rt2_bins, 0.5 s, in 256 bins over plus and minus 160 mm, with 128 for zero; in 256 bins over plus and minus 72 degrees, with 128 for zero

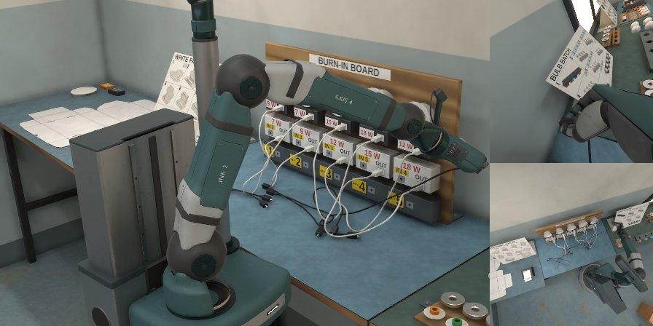R 336 579 244, -22 86 -46, 91 1 -41, 3, tips 15 34 124, 16 59 125, 7 45 63. Base. Camera 899 -713 802, -65 66 -38, 73 68 -5

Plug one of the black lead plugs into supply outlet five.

0 128 128 128 128 128 128 255 128 128 128 128 128 128 128 128 128 100 128 128
